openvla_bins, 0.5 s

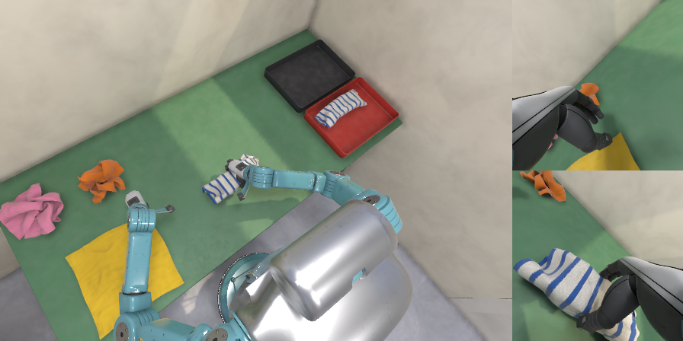R -81 28 1147, -13 39 91, -62 -75 23, 67, tips 15 5 125, 21 86 125, 4 87 125. L -400 132 1025, -13 39 91, 62 75 -24, 30, tips 15 -24 124, 21 -69 126, 4 -70 125. Base. Camera 1939, 13 -39 -91

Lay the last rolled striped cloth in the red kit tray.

117 120 157 128 128 128 138 128 128 128 128 128 128 128 128 128 128 128 128 128 128 128 79 128 128 128 128 128 128 128 128 128 128 128 128
